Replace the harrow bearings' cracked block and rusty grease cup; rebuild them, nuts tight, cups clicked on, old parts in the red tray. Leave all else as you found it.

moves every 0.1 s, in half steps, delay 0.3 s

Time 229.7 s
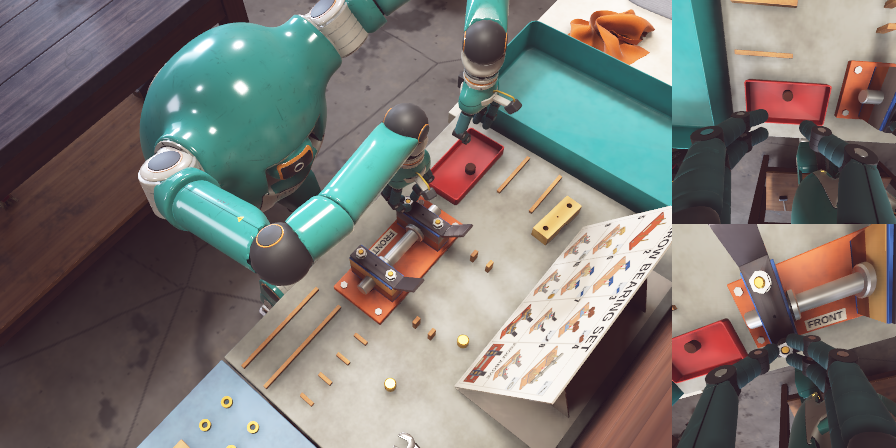C560 R502778422500600500430500429007t500486646i512510647m488509646e455719362 L537767452500600500435500424034t500526645i512475646m488475647e542710526

R497502499499390498500e504514499
R497502499500390500500
R497502499500390500500
R497502499500390500500t500512495i500491496m500494497
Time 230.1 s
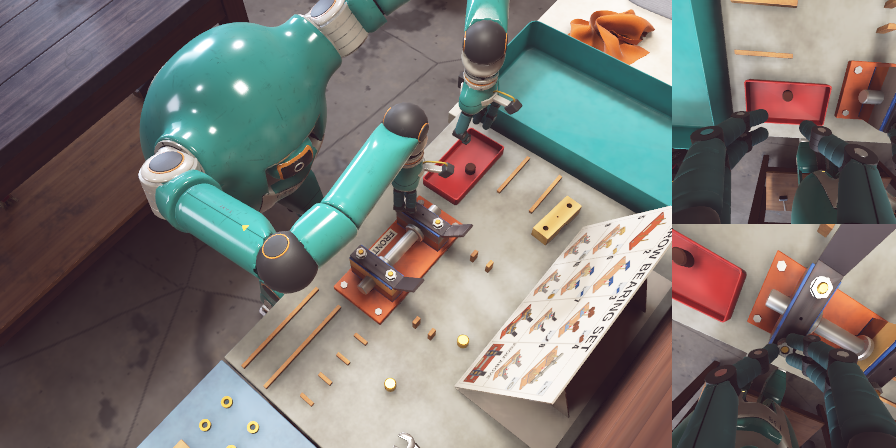C560 R502778422500600500505500400007t500486646i512510647m488509646e456724361 L537767452500600500435500424034t500526645i512475646m488475647e542711526

R497502499500390500500
R497504499500388500500e504518499
R499504498502388499500
R499502498502390499500
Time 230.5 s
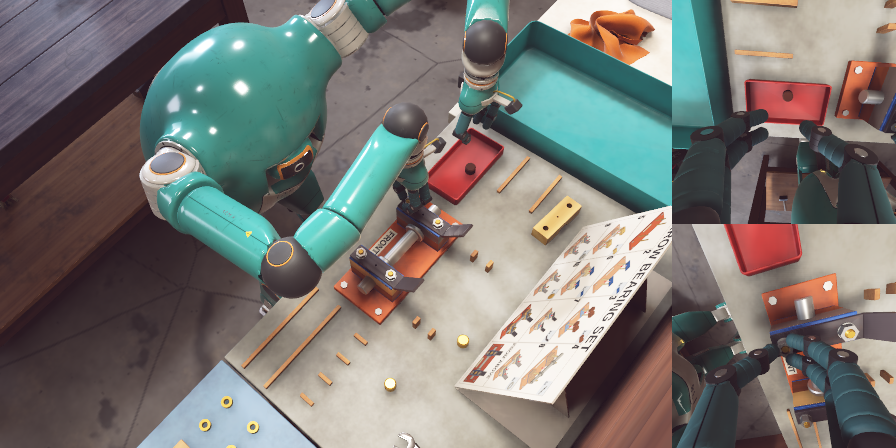C560 R501778422500600500577500436006t500487646i512511647m488509646e457728361 L537767452500600500435500424034t500526645i512475646m488475647e542711526

R499502498499388498500e502510499
R499502498499390498500
R500502500500398500500
R500504500500434500500
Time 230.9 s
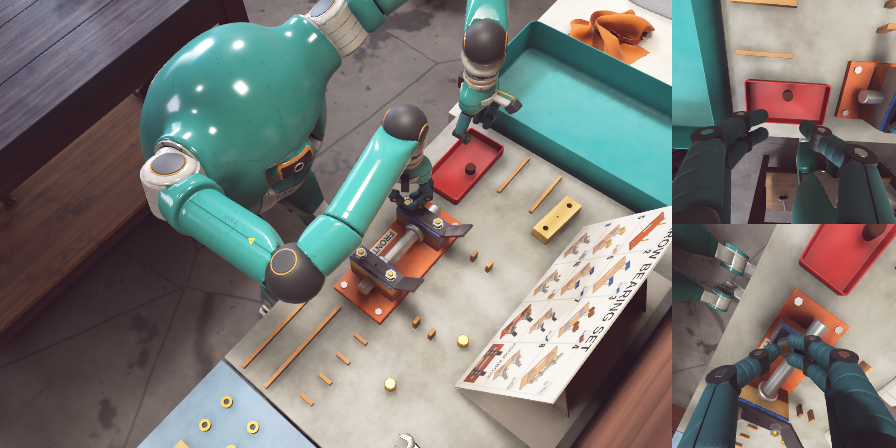C560 R501777421500600500599500513006t500487645i512511647m488510646e457731361 L537767452500600500435500424034t500526645i512475646m488475647e542711526

R498504501500476500500
hold
hold
R498502501t500505498i500495498m500496499
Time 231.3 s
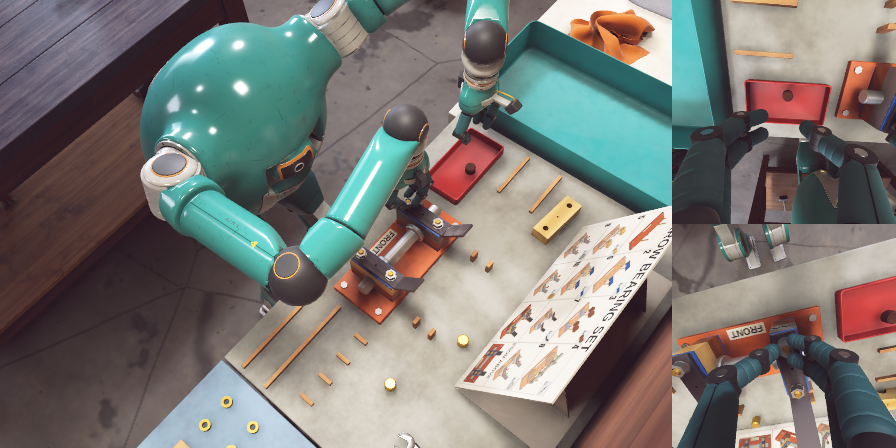C560 R502777421501600500575500567006t500487645i512511647m488510646e458733361 L537767452500600500435500424034t500526645i512475646m488475647e542711526

R497500503501504502500t500499500i500499500m500499500
R497496503501510502500t500498500i500501500m500501500
R497492503500524500500t500497500i500503500m500503500
R497492503500562500500t500497500i500504500m500504500
R497494503500600500500t500496500i500505499m500504499
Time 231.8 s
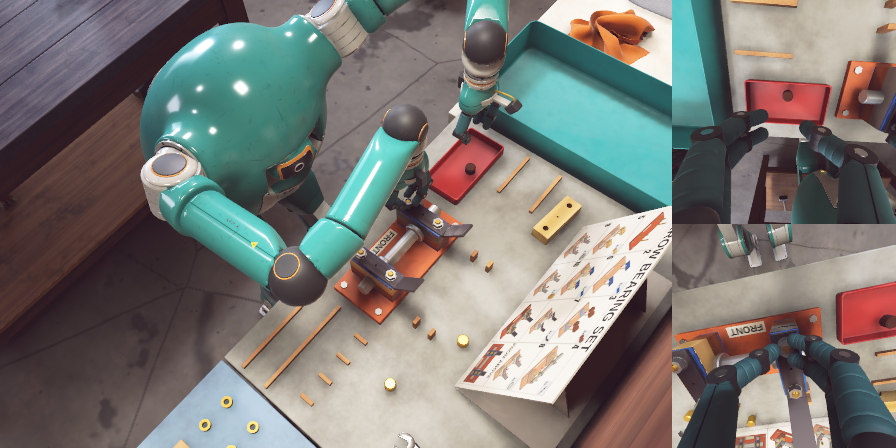C560 R502777421500600500576500566008t500486645i512512647m488511647e458733361 L537767452500600500435500424034t500526645i512475646m488475647e542711526

R499496503501618502500m500504499e497476503
R501498502501618502500
R503498501500618500500i500501500m500502500
R500500500500620500500
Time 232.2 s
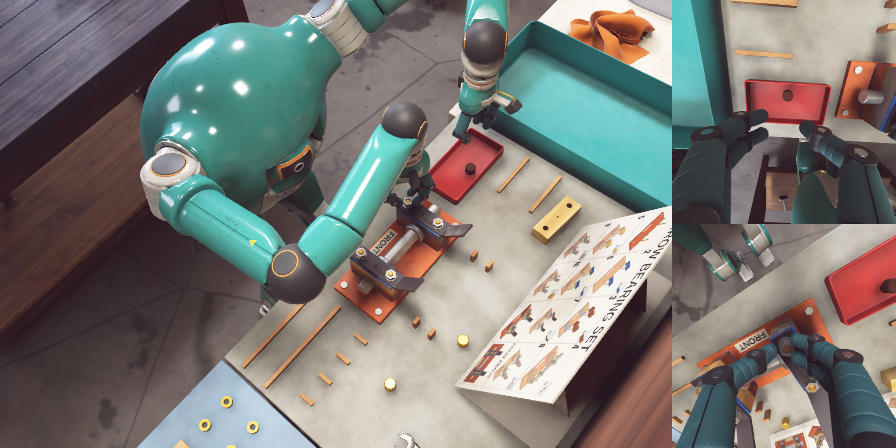C560 R501776422500600500598500517016t500483645i512516647m488516646e457730361 L537767452500600500435500424034t500526645i512475646m488475647e542710526

R500500500501620502500e494478502
R503500501501620502500
R503498501501620502500
R500498500501620502500
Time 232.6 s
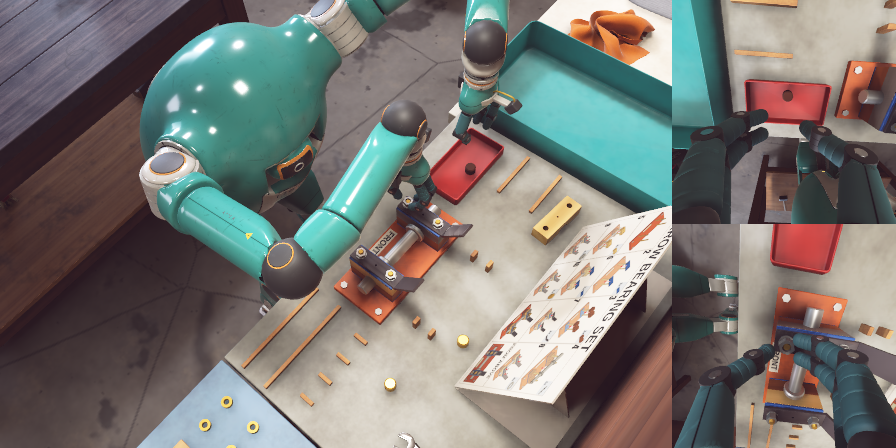C560 R501776422500600500576500434020t500482645i512518646m488518646e456725361 L537767452500600500435500424034t500526645i512475646m488475647e542711526

R502500499500620500500e493474504
R502500499498618501500
R502500499501618502500
R502500499501620502500e494472508
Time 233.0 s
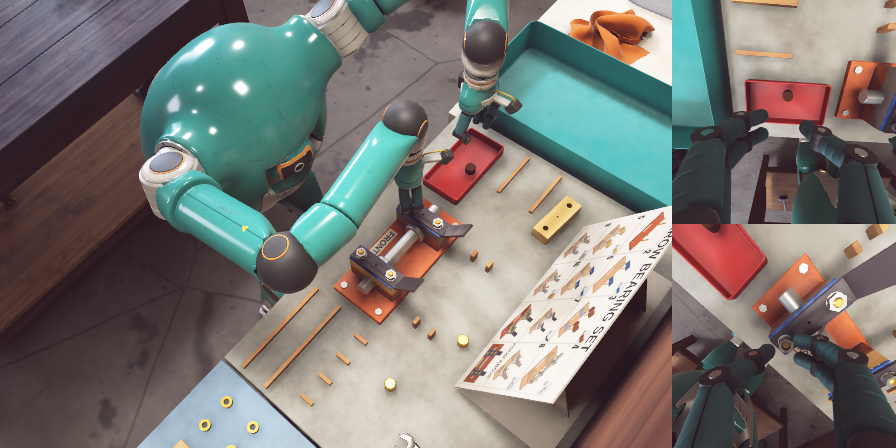C560 R501776422500600500496500400020t500482645i512518646m488518646e455721362 L537767452500600500435500424034t500526645i512475646m488475647e542711526

R500498500501618502500
R500498500500620500500
R500500500501620502500
R502500499501620502500
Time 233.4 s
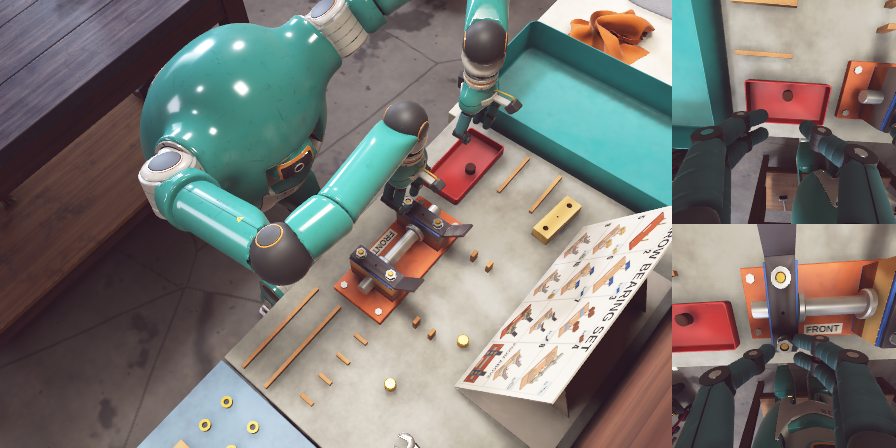C560 R502776422500600500420500440020t500482645i512518646m488518646e453715363 L537767452500600500435500424034t500526645i512475646m488475647e542711526

R502500499501618502500e491468511
R499498498501620502500
R499498498501620502500 L500500500
R499500498501618502500
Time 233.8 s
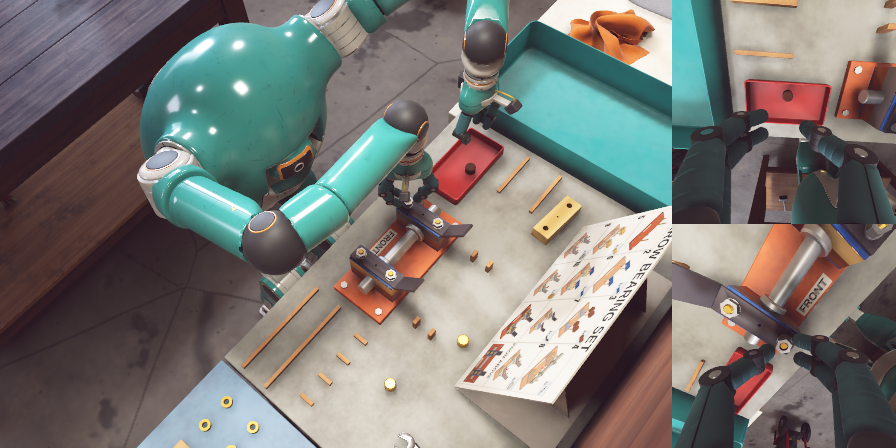C560 R502776422500600500403500524020t500482645i512518646m488518646e452709365 L537767452500600500435500424034t500526645i512475646m488475647e542710526

R500504500500614500500
R500508500500598500500e492474515
R498506501501560502500e496482512
R500502500500522500500
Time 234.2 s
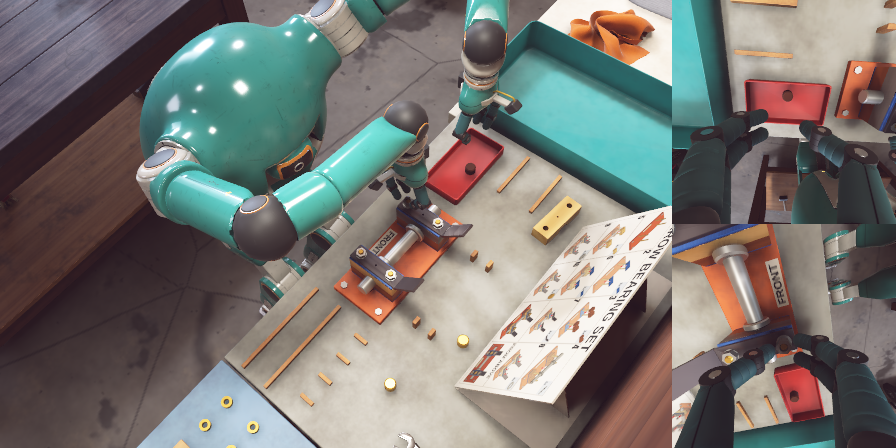C560 R502776421500600500458500591020t500482645i512518646m488518646e450703368 L537767452500600500435500424034t500526645i512475646m488475647e542710526

hold
hold
R500502500t500504500i500497500m500497500
R502504499t500505500i500496500m500496500
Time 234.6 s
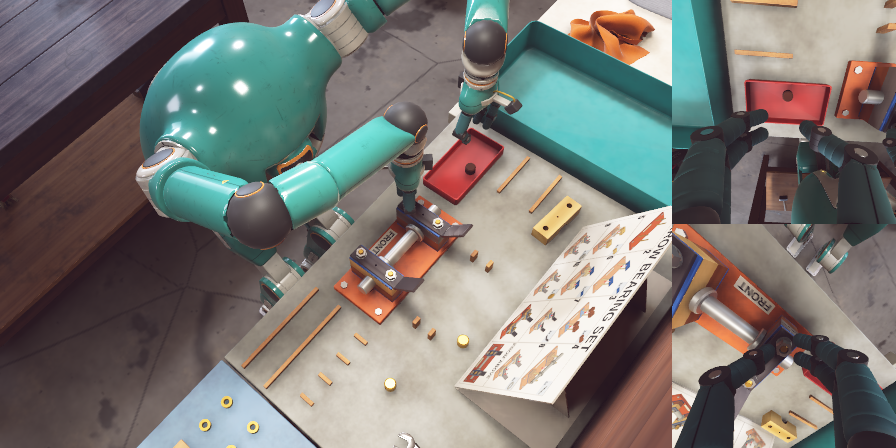C560 R501777421500600500493500600020t500482645i512518646m488518646e449701369 L537767452500600500435500424034t500526645i512475646m488475647e542710526

R502502499503500501500i500496500
Rt500499500i500496500m500496500
R501500502500500500500t500499500i500496501m500496501
R501500502499492498500i500496500
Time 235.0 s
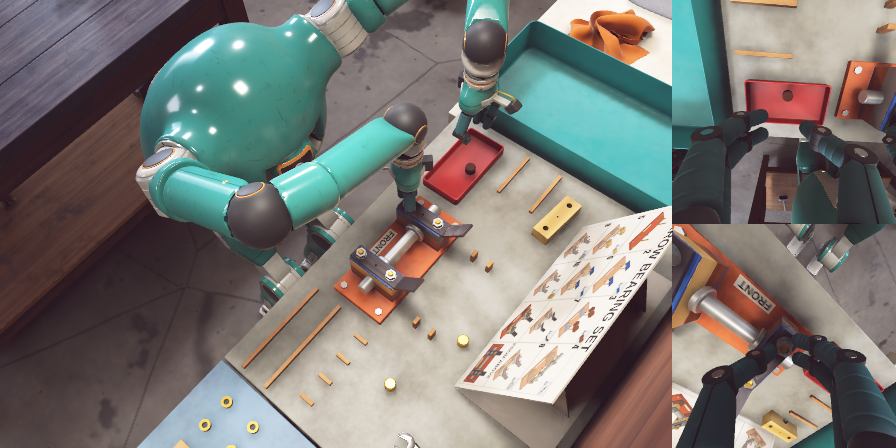C560 R502778421500600500493500600013t500485646i512515646m488515646e449701369 L537767452500600500435500424034t500526645i512475646m488475647e542710526

R500500500499454498500i500501500m500496500
R500502500500412500500m500494500
R502502499498394501500i500502500m500494500
R500502500499390498500t500503499i500497499m500498499
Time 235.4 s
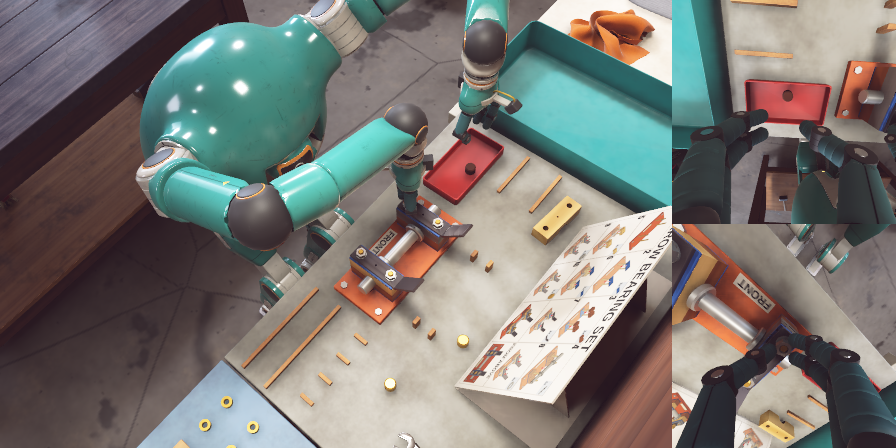C560 R502778421500600500479500598012t500483646i512512647m488511647e450702368 L537767452500600500435500424034t500526645i512475646m488475647e542710526

R498502501499390498500t500508497i500493498m500497497e507524489
R499502498499388498500t500511496i500490497m500494496
R500500500499388498500
R500500500499390498500
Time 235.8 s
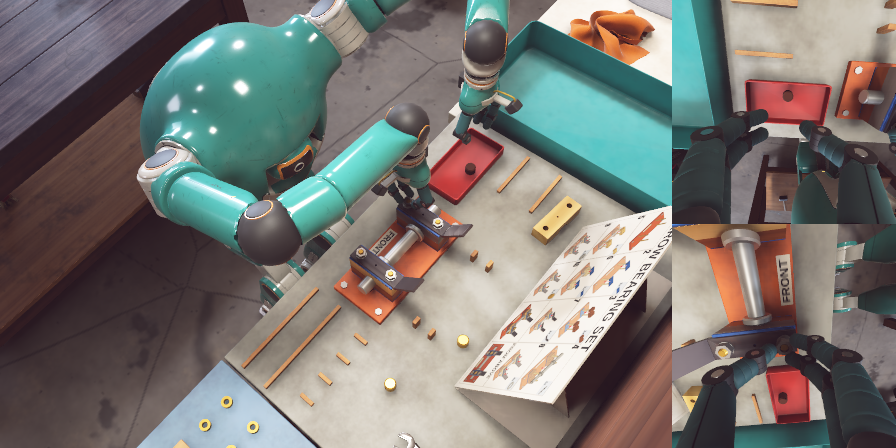C560 R502778422500600501415500553010t500484645i512513647m488508646e452709365 L537767452500600500435500424034t500526645i512475646m488475647e542710526

R500500500499390498500t500509496i500492497m500493497
R500500500499388498500e508520497
R498500501499390498500
R498500501499390498500
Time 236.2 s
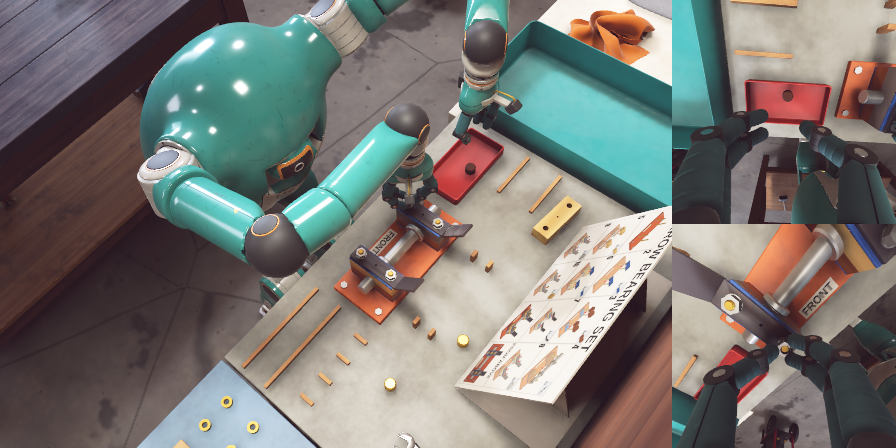C560 R502778422500600500404500472007t500486645i512512646m488508646e453715363 L537767452500600500435500424034t500526645i512475646m488475647e542710526

R500500500499390498500
R500500500499390498500e505518496
R498500501500388500500
R498502501500390500500
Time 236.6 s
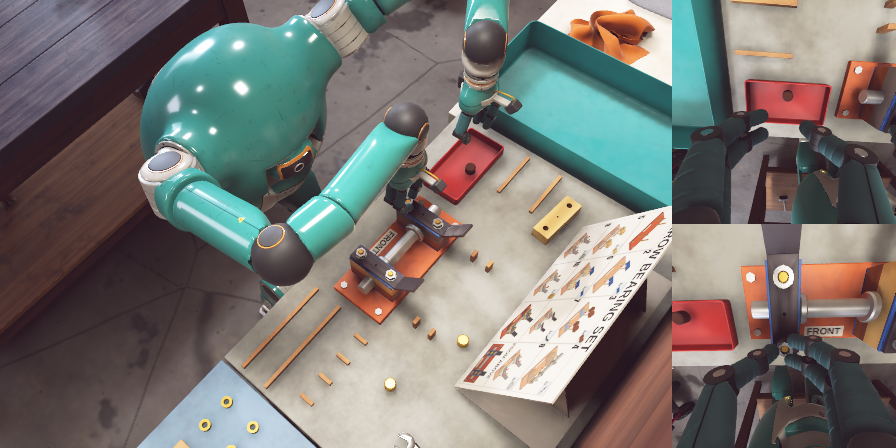C560 R502777422500600500455500411007t500486645i512512646m488508646e455720362 L537767452500600500435500424034t500526645i512475646m488475647e542711526

R498502501502390499500
R498500501501390497500e503520495
R498502501499388498500
R498502501500390500500
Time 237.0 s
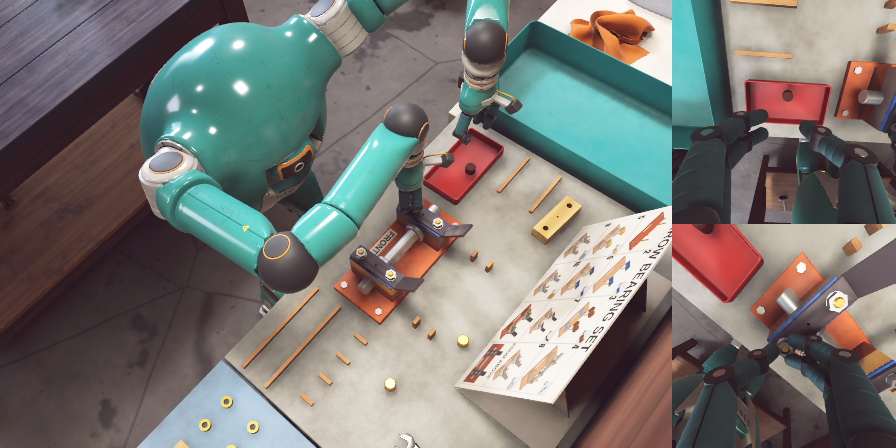C560 R501777422500600500535500406006t500486645i512512646m488508645e456724361 L537767452500600500435500424034t500526645i512475646m488475647e542710526

R498502501500388500500e504514501
R498502501500388500500
R498502501500390500500
R498502501502390499500
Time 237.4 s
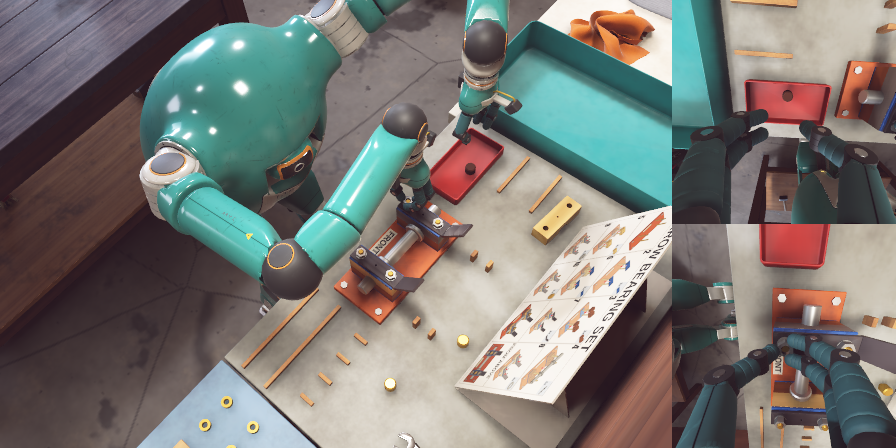C560 R501777421500600500593500463006t500487644i512512646m488508645e456728361 L537767452500600500435500424034t500526645i512475646m488475647e542711526

R498502501502388499500
R499500503500396500500
R499498503500434500500e503502503
R497496503500476500500
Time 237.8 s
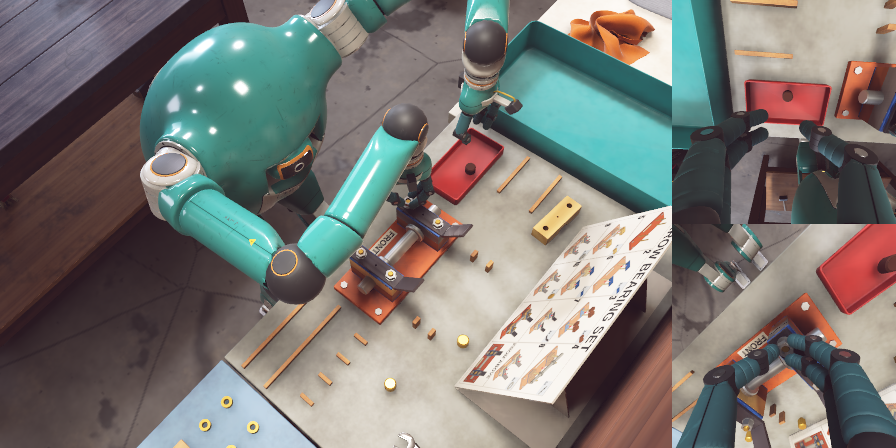C560 R502777421500600501591499543006t500487644i512512646m488508646e457732360 L537767452500600500435500424034t500526645i512475646m488475647e542711526

R496494501
hold
hold
hold
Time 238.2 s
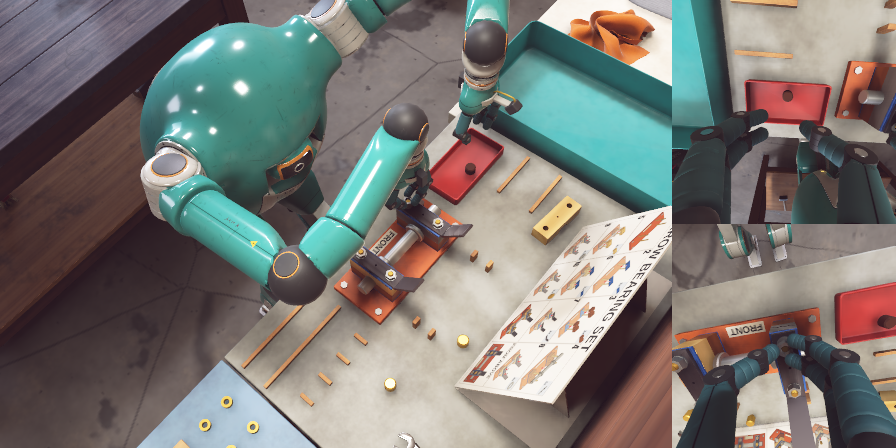C560 R502777421500600500574500567006t500487644i512512646m488508646e458732361 L537767452500600500435500424034t500526645i512475646m488475647e542711526

R495482497500508500500
R489466493500518500500
R478472478500544500500t500507498m500494498
R468490462501570502500t500505499i500494498m500496499
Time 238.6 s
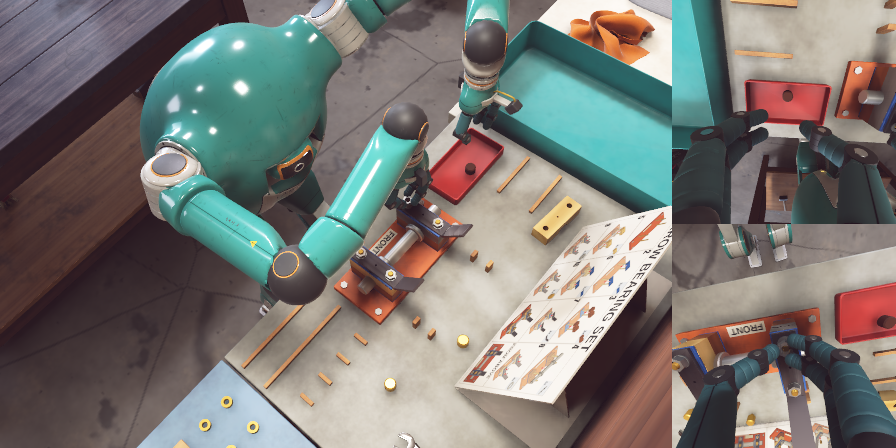C560 R501775421500600500575500566006t500487644i512512646m488508646e457732361 L537767452500600500435500424034t500526645i512475646m488475647e542711526

R461498454501584502500
R459500453501588502500t500507497m500495498e449484460
R459500453501588502500t500508497i500493498e444484460
R459500453499588503500t500509496i500492497m500494497e443484462
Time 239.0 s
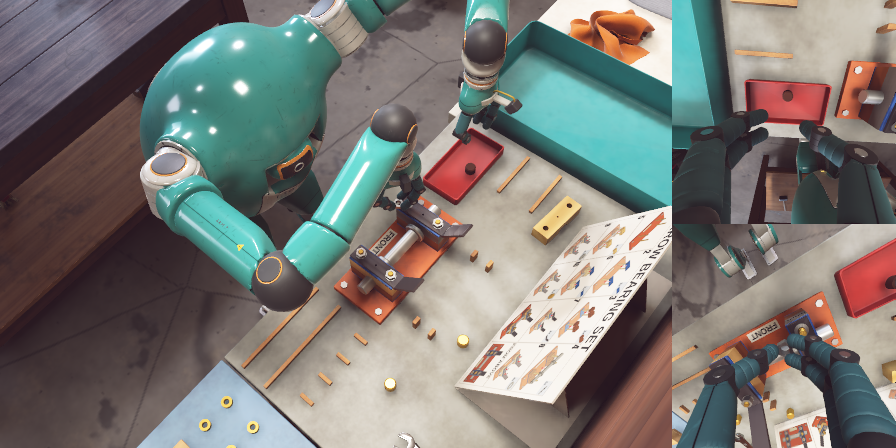C560 R495772414500600500597499526007t500486645i512511646m488508646e450728354 L537767452500600500435500424034t500526645i512475646m488475647e542711526

R459500453499588503500t500509496m500493497
R461500454501588502500t500510496i500491496
R462502456501582502500
R466502463501568502500
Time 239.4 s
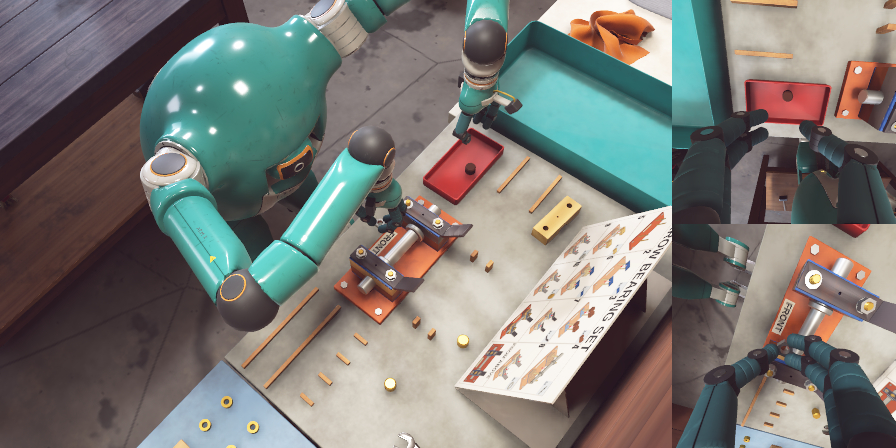C560 R486771404500600500592500461006t500486645i512511647m488507646e438725346 L537767452500600500435500424034t500526645i512475646m488475647e542710526

R479512475501546502500
R489518487498526501500t500508497i500493498m500494498
R496514495498510501500t500506498i500494498m500496499e492500496
Re496494499
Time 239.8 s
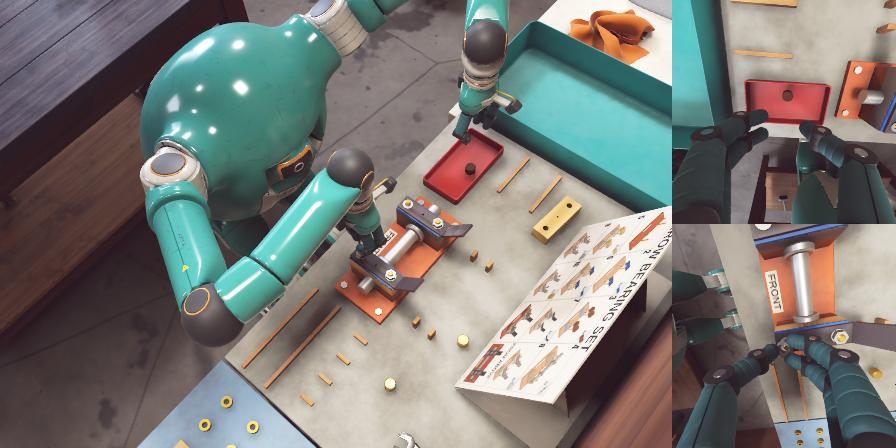C560 R479773396500600501562501422006t500486645i512511646m488507646e427725341 L536767452500600500435500424034t500526645i512475646m488475647e542710526

R500500500500500500500m500495498
hold
hold
R502506499
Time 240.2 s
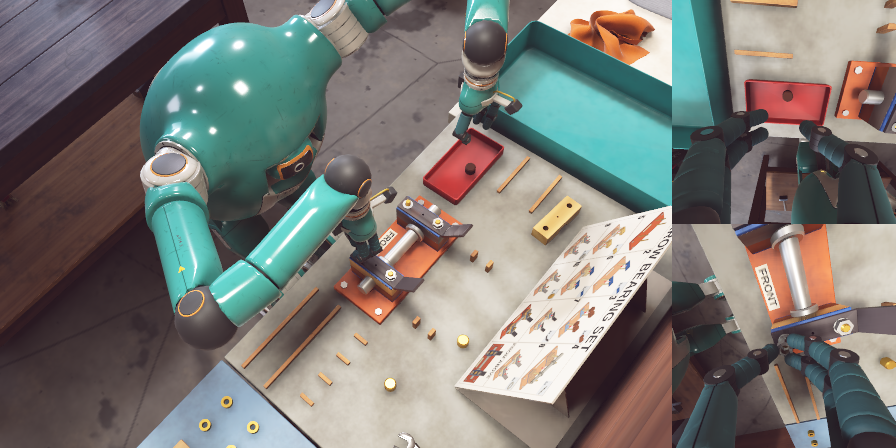C560 R478775395500600500558500419007t500486645i512511647m488508646e426724341 L537767452500600500435500424034t500526645i512475646m488475647e542711526

R502510499
R499512498
R499512498
R500508500
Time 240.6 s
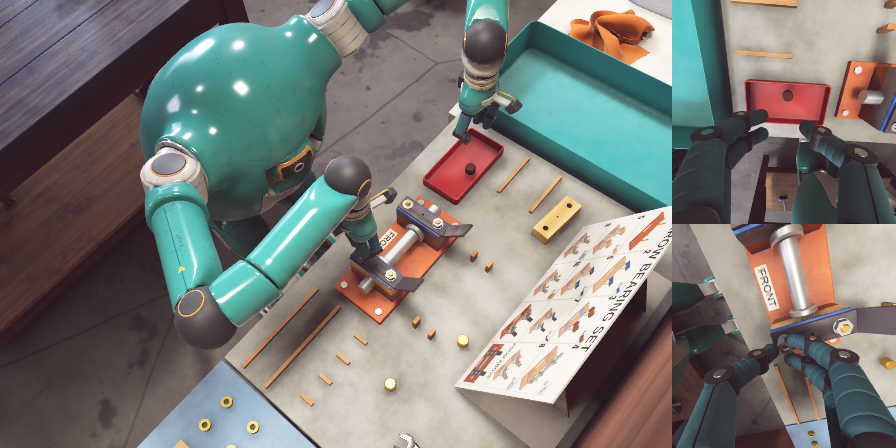C560 R479776395500600500558500419007t500486645i512511647m488508646e426725341 L537767452500600500435500424034t500526645i512475646m488475647e542711526

Rt500508497
Rt500509496i500493497m500495498
Rt500510496i500492497m500494498
hold
Rt500506497i500495498m500498498
Rt500500499i500502499m500505500
Rt500496500i500506500m500510501
Rt500495500i500507500m500510501
Rt500495501i500506501m500509501
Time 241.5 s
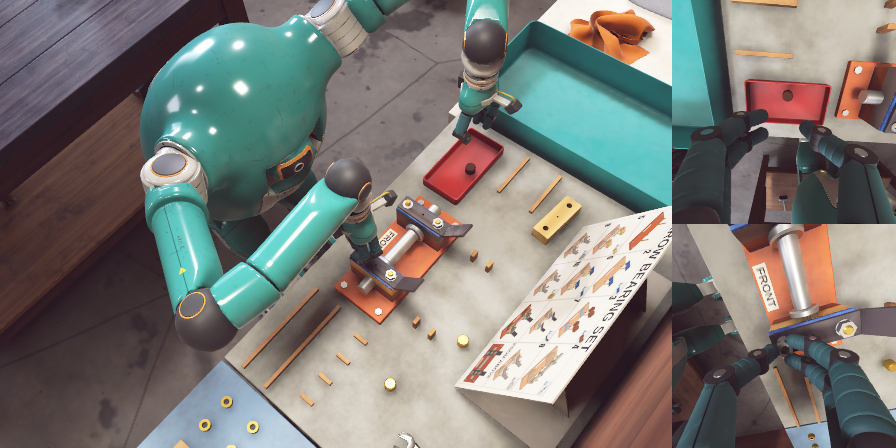C560 R479777395500600500558500419007t500486645i512511646m488508646e426725341 L537767452500600500435500424034t500526645i512475646m488475647e542711526

Rt500497501m500504501
Rt500499500i500501500m500501500
R500496500
R500488500t500501500i500499500
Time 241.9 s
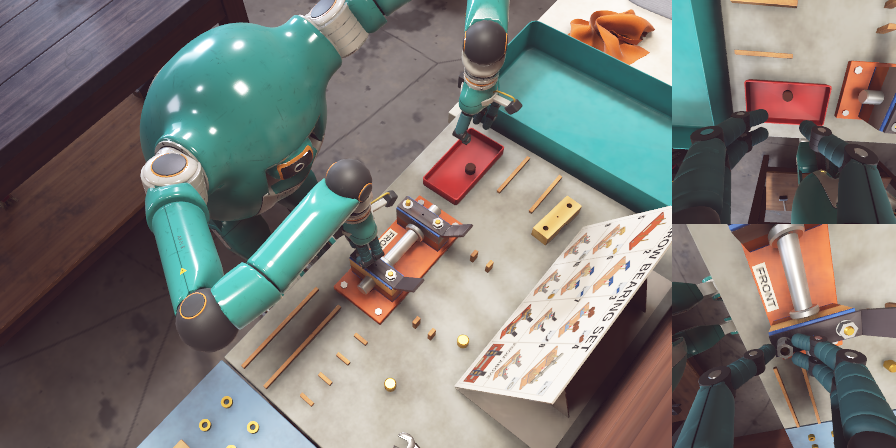C560 R479777395500600500558500419020t500481645i512518646m488518647e426726341 L537767452500600500435500424034t500526645i512475646m488475647e542711526

R502478499500504500500m500499500
R509474503500524500500
R517476507500546500500
R527486510501568502500
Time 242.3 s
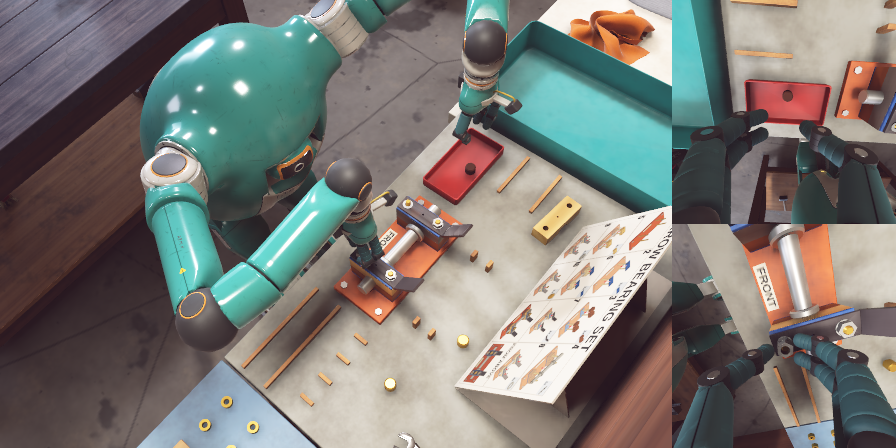C560 R479776395500600500558500419021t500481645i512518646m488518647e426724341 L537767452500600500435500424034t500526645i512475646m488475647e542711526

R534496512501584502500e523478518
R534500514500592500500
R534498514500592500500
R534500514500592500500
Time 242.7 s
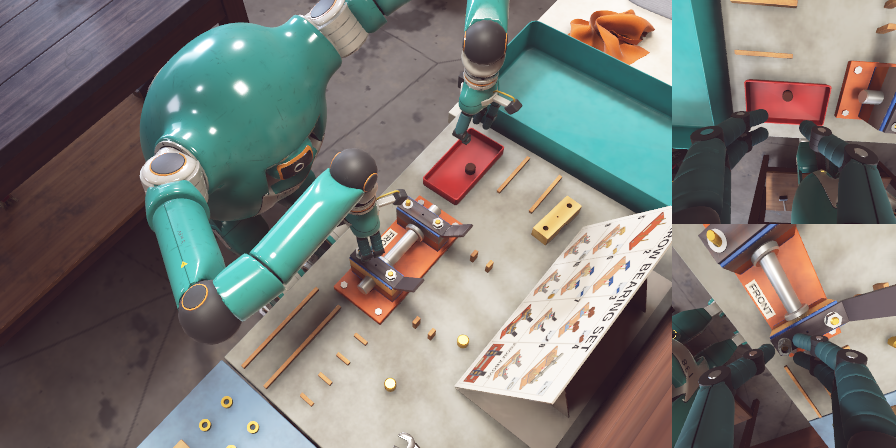C560 R483772397499600500522500402020t500481645i512518647m488518647e430721344 L537767452500600500435500424034t500526645i512475646m488475647e542711526

R534500514501592502500
R534500514501592502500e523476524
R534500514500592500500e523476526
R534498514498594501500e523482524
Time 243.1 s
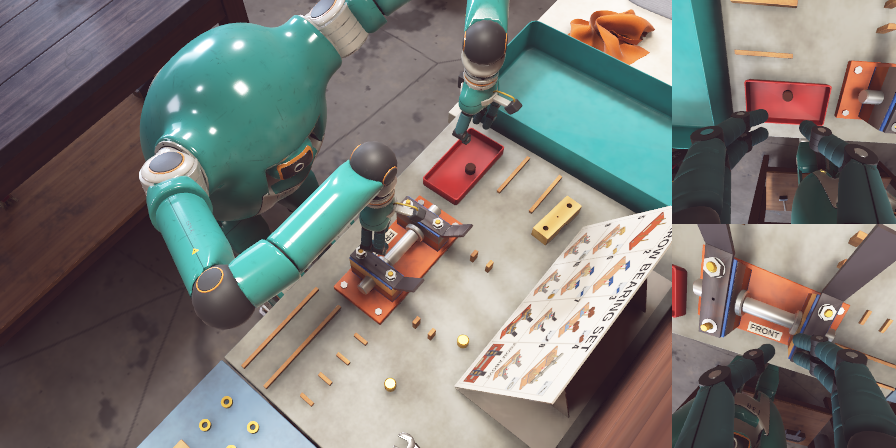C560 R491772400500600500455500411020t500481645i512518647m488518647e436717348 L537767452500600500435500424034t500526645i512475646m488475647e542711526

R534500514500592500500e525486525
R534500514500592500500e523484526
R534500512500592500500e522482527
R534500514501594502500e519484525
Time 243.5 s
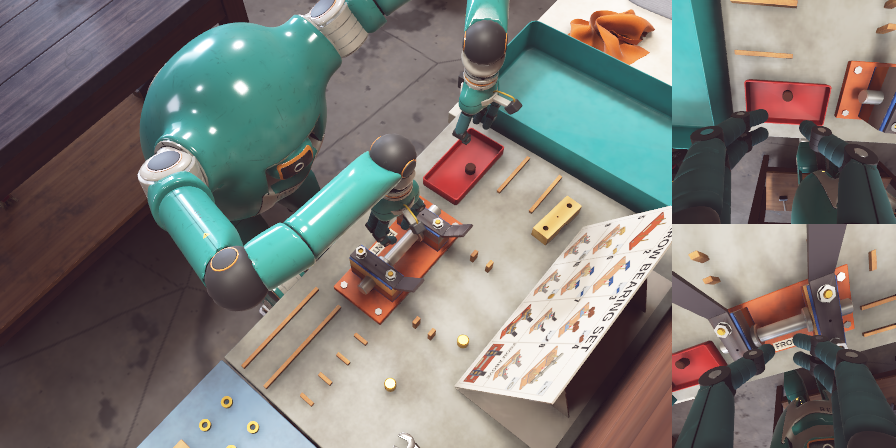C560 R498772403499600500408500461019t500481645i512518647m488518647e441713354 L537767452500600500435500424034t500526645i512475646m488475647e542711526

R534498514500592500500e520482529
R534500514500592500500
R534500512500590500500
R532498513501588502500
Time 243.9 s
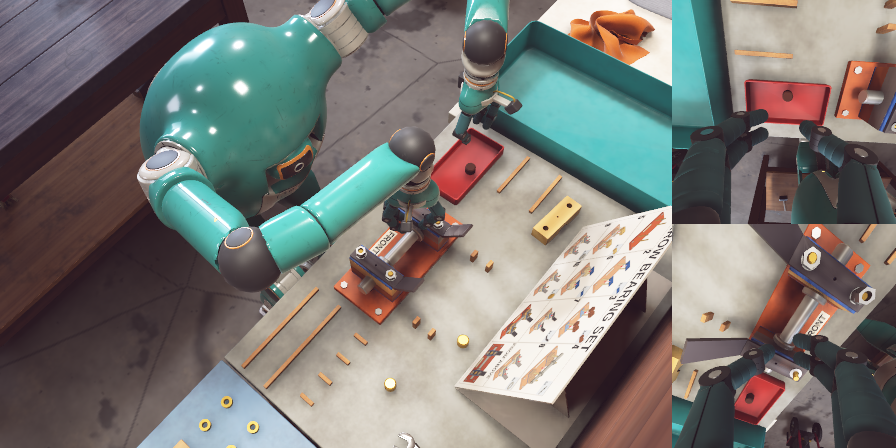C560 R505772406499600500404499529019t500481645i512518647m488518647e446709360 L537767452500600500435500424034t500526645i512475646m488475647e542711526

R530500513503582501500
R524514509500564500500
R515526506500544500500
R508530504500522500500
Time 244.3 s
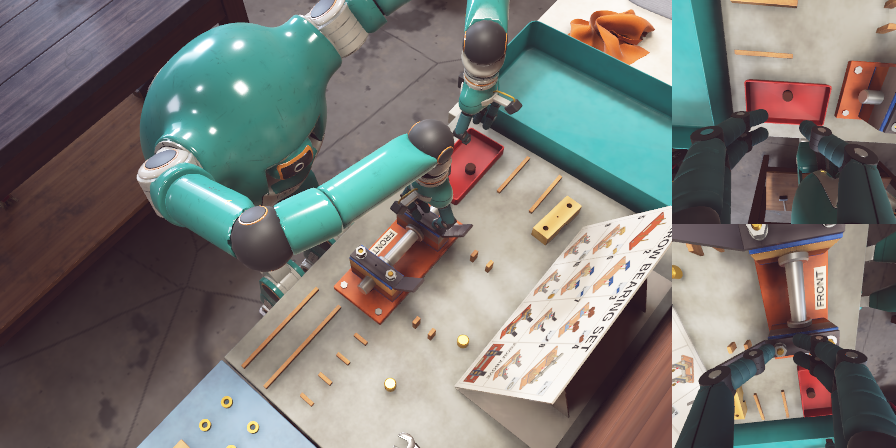C560 R512772408499600500442499582019t500481645i512518647m488518647e451707366 L537767452500600500435500424034t500526645i512475646m488475647e542711526

R503526501
R500516500
hold
hold
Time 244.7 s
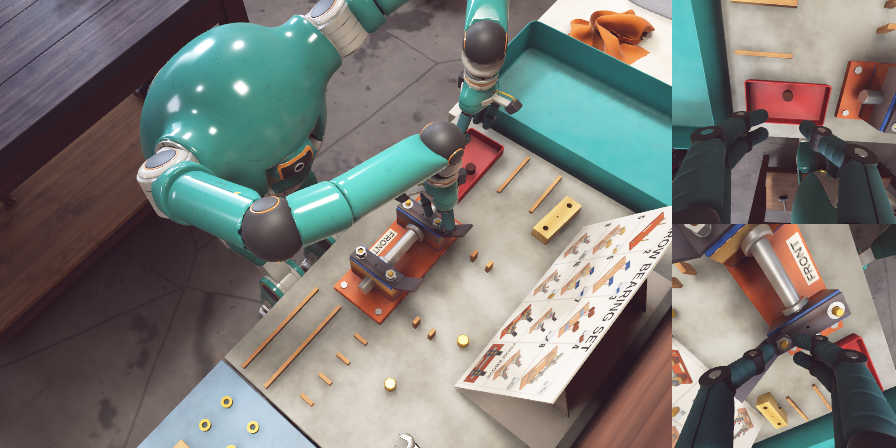C560 R515777410499600500467500594019t500481645i512518647m488518647e453709367 L537767452500600500435500424034t500526645i512475646m488475647e542711526

R500500500
Rt500504500i500496500m500496500
R500502500t500505500i500495500m500495500
R502504499t500505500i500495500m500495500
Rt500505500i500495500m500495500
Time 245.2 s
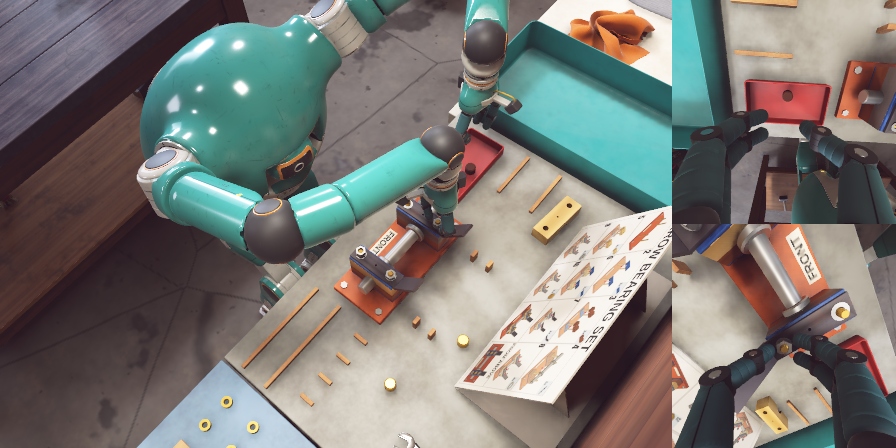C560 R515778410500600500467500594019t500482645i512517647m488517647e453709367 L537767452500600500435500424034t500526645i512475646m488475647e542711526

R500502500t500499500i500498500m500495500
Ri500499500m500495500
Rm500495500
Rm500494500
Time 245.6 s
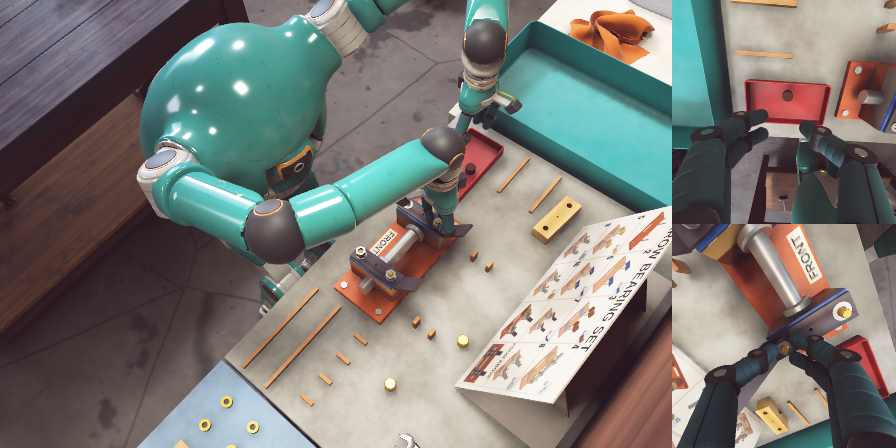C560 R515778410500600500467500594010t500485646i512513647m488511647e454709367 L537767452500600500435500424034t500526645i512475646m488475647e542711526

R500502500500494500500t500504499i500496499m500497499
R500502500499462498500t500511496i500492497m500494497
R501500497499426498500t500513495i500490496m500493496e503510495
R502500499499410498500m500493496
R500500500499414498500i500491496m500492496
